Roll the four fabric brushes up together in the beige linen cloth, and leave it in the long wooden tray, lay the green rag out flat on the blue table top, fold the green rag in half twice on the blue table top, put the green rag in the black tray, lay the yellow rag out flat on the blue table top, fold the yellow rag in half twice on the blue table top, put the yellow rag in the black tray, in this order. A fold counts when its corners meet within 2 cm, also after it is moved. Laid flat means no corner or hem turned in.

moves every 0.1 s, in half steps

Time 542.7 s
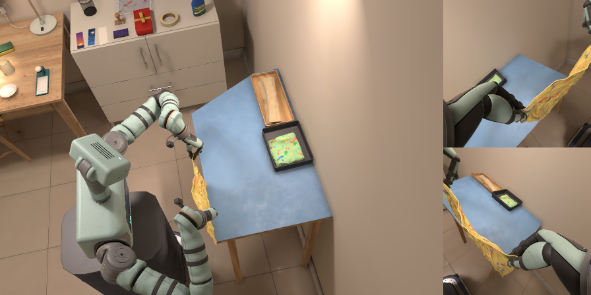C559 R455840382467593519590524538000t512535605i518544606m504543606e452839305 L443840446478594476403476496000t512466605i518458605m502461606e410834515

R478486491500504508500 L478488491498498508500
R487514496498500508500 L485514495498500508500
R492530500498498506500 L492530500
R496532501499500504500 L496532501501500504500
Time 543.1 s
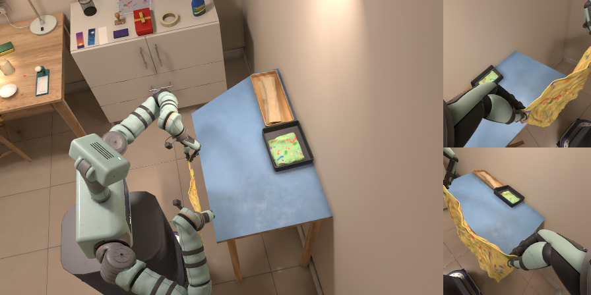C559 R452844381463591518588529537000t512535605i518544606m504543606e451838303 L440844445473593474404472496000t512466605i518458605m502461606e409834515

R496518499 L496520499
R497504497
hold
hold
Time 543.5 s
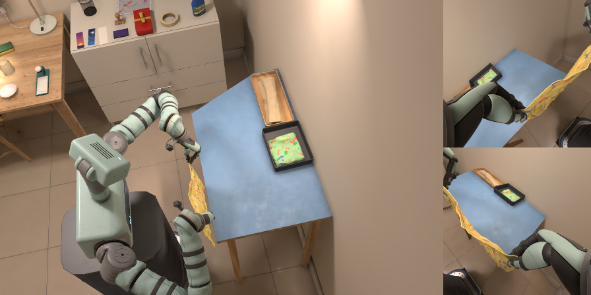C559 R452846381463591518588529536000t512535605i518544606m504543606e451841302 L440846445473593475405471496000t512466605i518458605m502461606e408836516

hold
hold
hold
hold
